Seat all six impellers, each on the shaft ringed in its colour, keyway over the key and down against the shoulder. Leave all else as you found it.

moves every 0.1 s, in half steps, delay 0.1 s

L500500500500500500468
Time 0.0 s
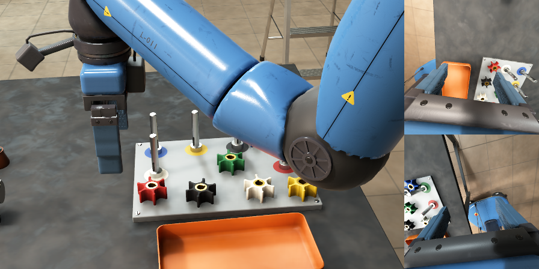C531 R580603467498600502600502504094e630557405 L473600411498600502496498600094e532567362

R505500503502502502500 L509500503502502502500
R511498508507502505500 L522498511505506503500
R523498519513506508500 L544498524507512507500
R535498531520510513500 L571498538512518510500
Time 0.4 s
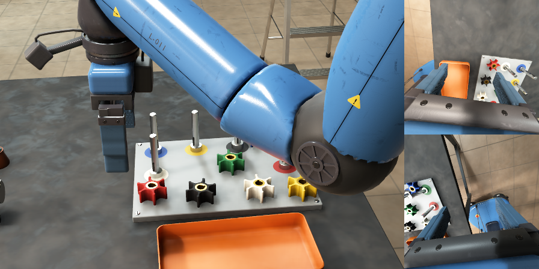C531 R581603469496600505600504503094e631558404 L476600413496600504499496600090e534568361

R544500538525512518500 L592506546512524510500
R545498542525512518500 L606518555507528509500
R538498535521510515500 L610546558501528504500
R524498523516508510500 L608580558494528499500
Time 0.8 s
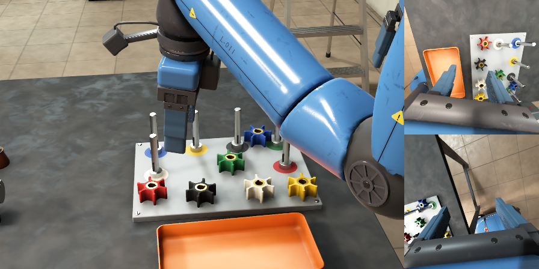C531 R590603477485596524599516496094e640563398 L497603424490599512518490598062e546571357

R510500511509504505500 L602600555489528494500
L594606548486524488500
R500500500 L575592537486518488500
R500500500 L548570525491514491500
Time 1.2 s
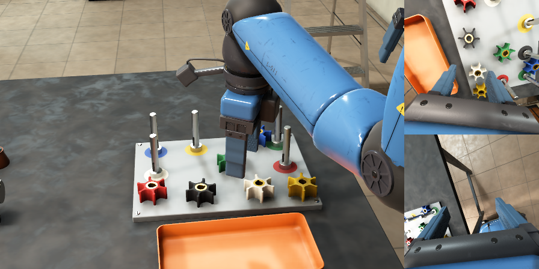C531 R592603479482594529598520495094e643565395 L519624435497600503537498593062e550571358

L526540512495508495500
L509514505
hold
L500500498
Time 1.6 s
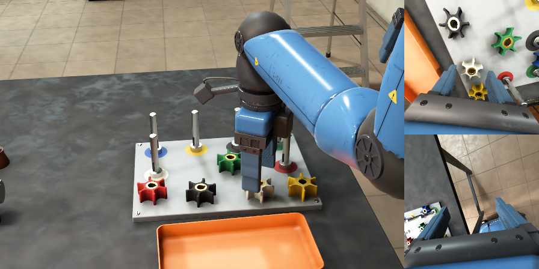C531 R593603479482594529598520495094e643565395 L523631437500600500541500591062e550570362

hold
hold
L500508500
L500518500500498500500
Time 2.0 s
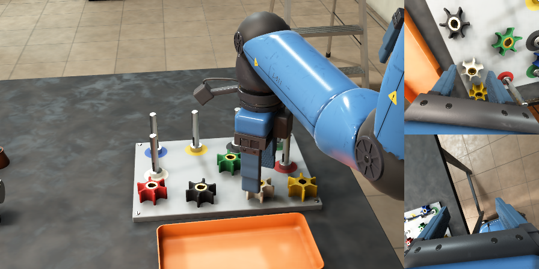C531 R592603479482594529598520495094e643565395 L523632437500600500541500591062e550570362

L500528500
L500532500
L500524500
L500514500
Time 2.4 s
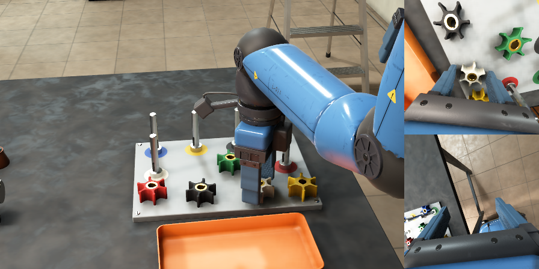C531 R592603479482594529598520495094e643565395 L523638437500600500540500592062e550570362

L500508500
L500502500
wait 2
L500500500500500500460
L500500500500500500460
L500498500500500500460
hold
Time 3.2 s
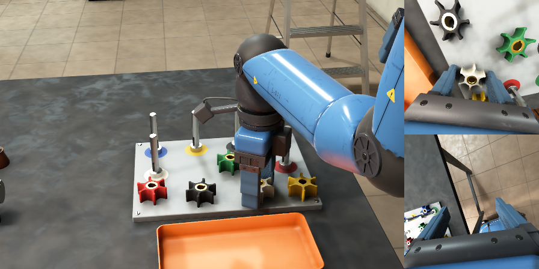C531 R592603479482594529598520495094e643565395 L523640437500600500540500592062e550570363

hold
L500500498500500500460
L500500498500500500490
L500500500500500500490
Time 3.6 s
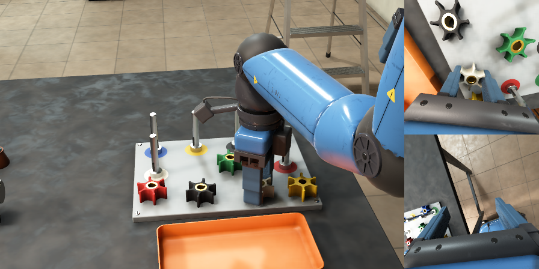C531 R593603479482594529598520495094e643565395 L523639437500600500540500592044e550570363

L500496500500498500490
L494476501500490500500
L486450504500478500500
L477418510500456500500
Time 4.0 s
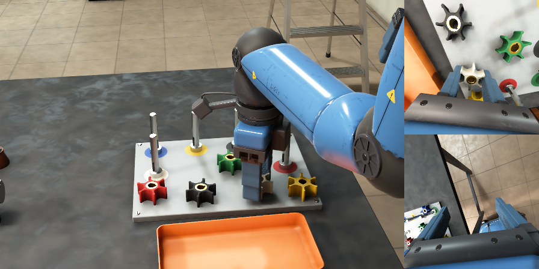C531 R592603479482594529598520495094e643565395 L522636438500600500535500594044e550570362

L465400511498438500500
L458416515498426500500
L454444515500418500500
L452472518500416500500
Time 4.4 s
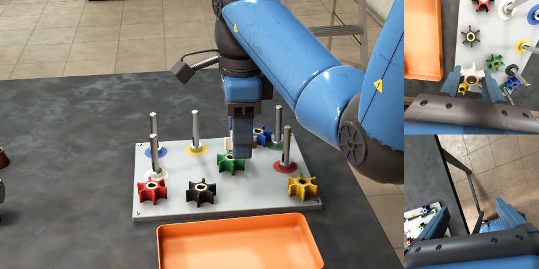C531 R593603479482594529598520495094e643565395 L515618440500600500487500599044e547569367

L452490518498416500500
L454498515500416500500
L454500515500416500500
L454500515500416500500
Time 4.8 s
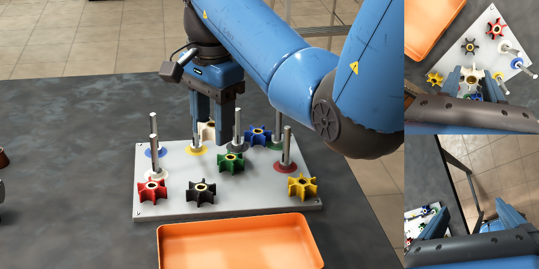C531 R592603479482594529598520495094e643565395 L504616444500600500430500571044e541566373

L454498515500416502500
L454498515500416502500
L454498515500416500500
L454498517500416500500
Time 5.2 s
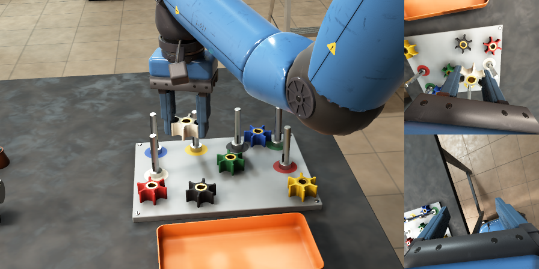C531 R593603479482594529598520495094e643565395 L494615448500600500401500514044e536562379

L454498515500418500500
L458500515500422502500
L461502512500430502500
L473508508500450500500
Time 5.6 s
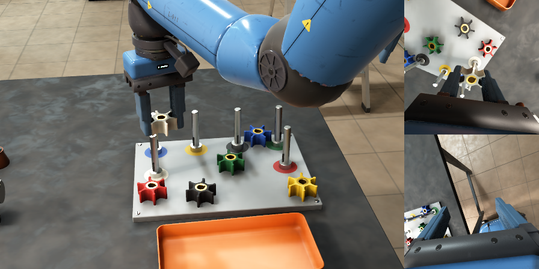C531 R592603479482594529598520495094e643565395 L484616451500600499411500455044e529558384

L483512507502470500500
L492510503502484502500
hold
L502500500500500500500
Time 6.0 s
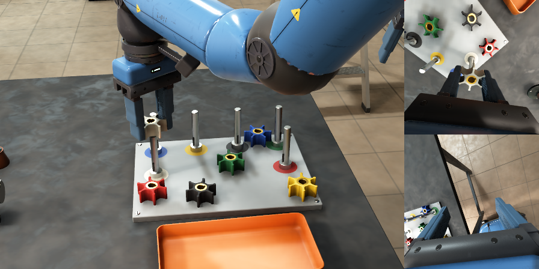C531 R592603479482594529598520495094e643565395 L481618452500600500422500437044e526555387

L500498500
hold
hold
hold
hold
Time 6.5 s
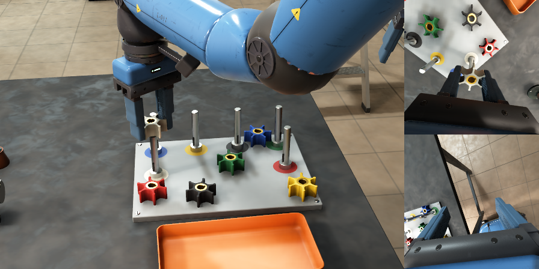C531 R592603479482594529598520495094e643565395 L481618452500600500422500437044e526555387

L502502500500502500500
L502504500
L502508500
L502510498
L500510498
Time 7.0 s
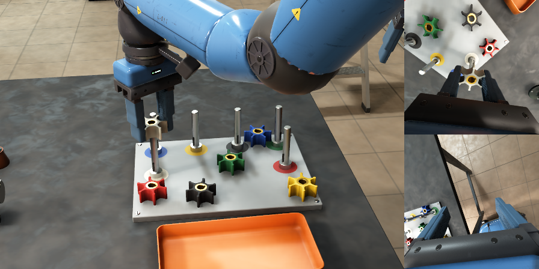C531 R593603479482594529598520495094e643565395 L481619452500600500421500438044e526555387

L500510500
L500510500
L500510500
L500510500
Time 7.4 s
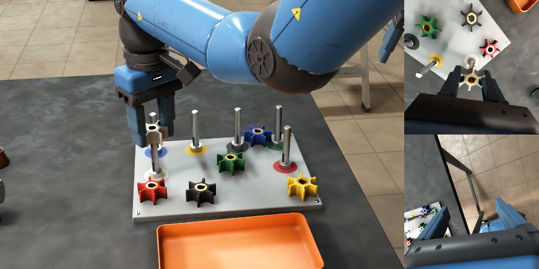C531 R593603479482594529598520495094e643565395 L481622452500600500421500438044e526555387

L500508500
L500508500
L500510500
L500510500
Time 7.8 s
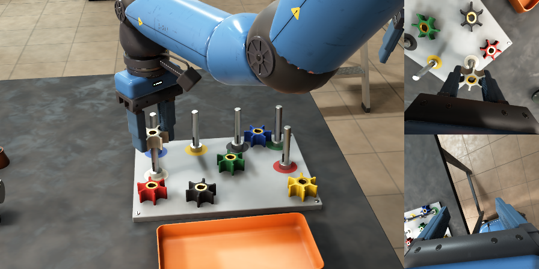C531 R592603479482594529598520495094e643565395 L481624452500600500421500438044e526555387

L500510500
L500510500
L500510500
L500510500
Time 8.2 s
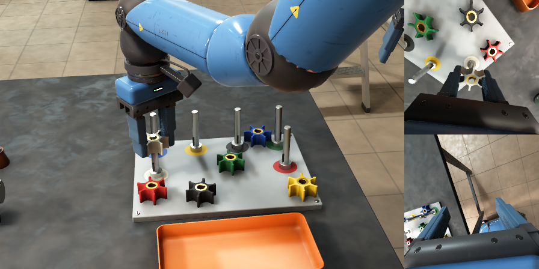C531 R592603479482594529598520495094e643565395 L481626452500600500421500438044e526555387

L500510500
L500510500
L500510500
L500508500
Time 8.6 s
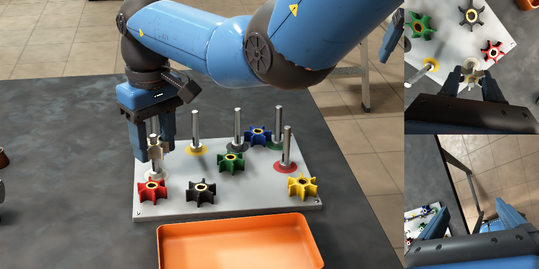C531 R592603479482594529598520495094e643565395 L481629452500600500421500438044e526554388

L500508500
L500510500
L500510500
L500510500
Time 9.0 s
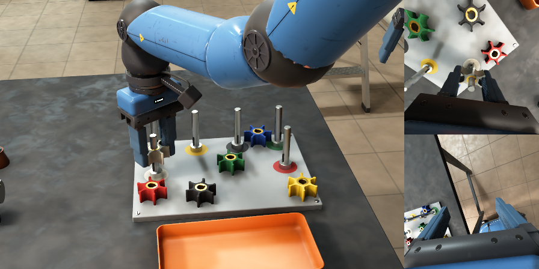C531 R593603479482594529598520495094e643565395 L481631452500600500421500438044e525554388

L500510500
L500512500
L500516500500500500500
L500522500
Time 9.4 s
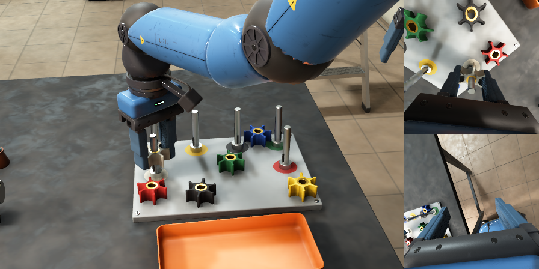C531 R593603479482594529598520495094e643565395 L481632452500600500421500438044e525553389

L498502502
hold
hold
hold
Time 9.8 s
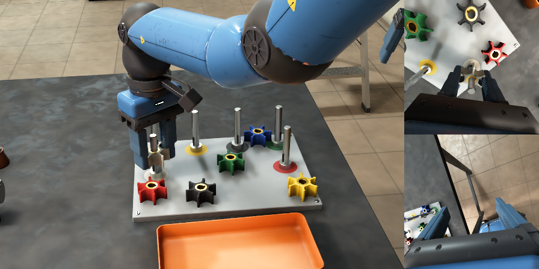C531 R593603479482594529598520495094e643565395 L481632452500600500421500438044e525553389

hold
hold
L500506500500506500500
L500508500500510500500
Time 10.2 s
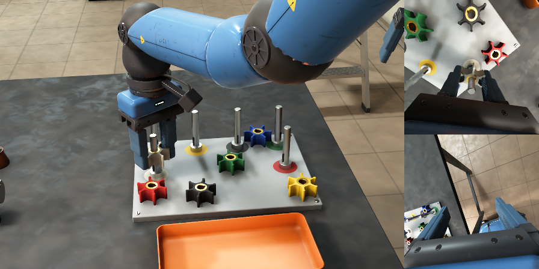C531 R593603479482594529598520495094e643565395 L481632452500600500421500438044e525553389

hold
L500508500
hold
hold
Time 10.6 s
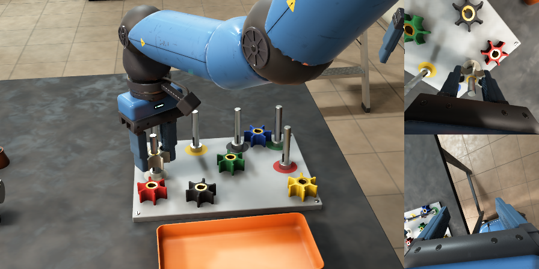C531 R592603479482594529598520495094e643565395 L481633452500600500419500442044e525553389

hold
L500502500
L500508500
L500512500
L500510500
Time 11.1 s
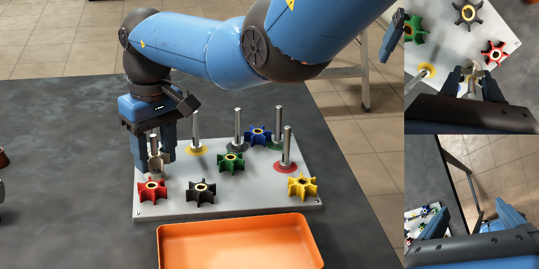C531 R593603479482594529598520495094e643565395 L481634452500600500419500442044e525553389

L500508500
L500508500
L500508500
L500508500
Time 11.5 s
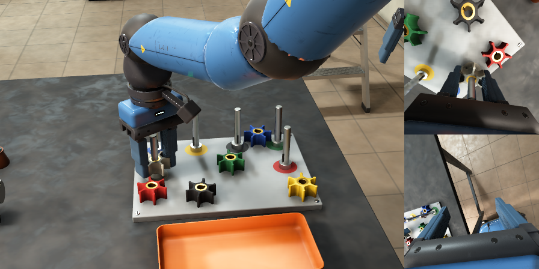C531 R593603479482594529598520495094e643565395 L481637452500600500419500442044e524552390

L500508500
hold
L500510500
hold
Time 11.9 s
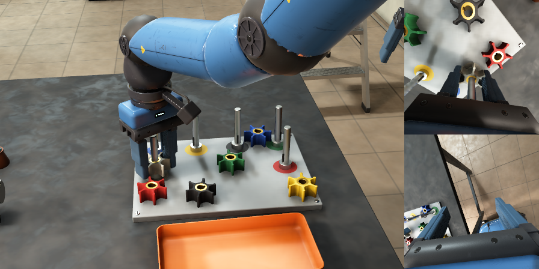C531 R593603479482594529598520495094e643565395 L481637452500600500419500442044e524551391

hold
L498502502
hold
hold
hold
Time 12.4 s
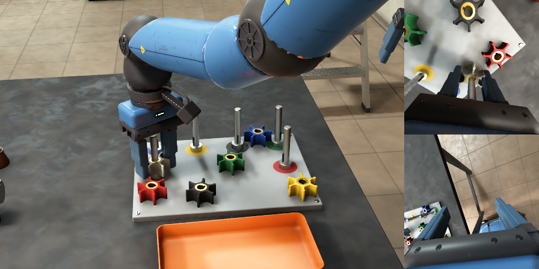C531 R593603479482594529598520495094e643565395 L481637452500600500419500442044e524552390

L500500500
hold
hold
hold
L500498500
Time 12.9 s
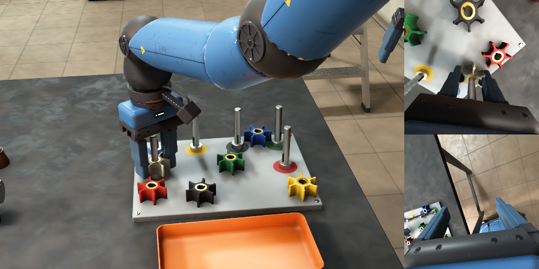C531 R592603479482594529598520495094e643565395 L481637452500600500419500442044e524552390

hold
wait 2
L500500500500500500518
hold
hold
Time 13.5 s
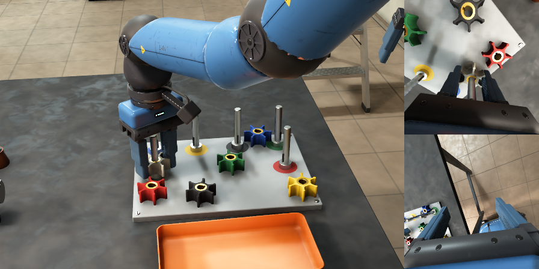C531 R593603479482594529598520495094e643565395 L481637452500600500419500442044e524552390

hold
L500498500
L500482500
L500464498502502500500
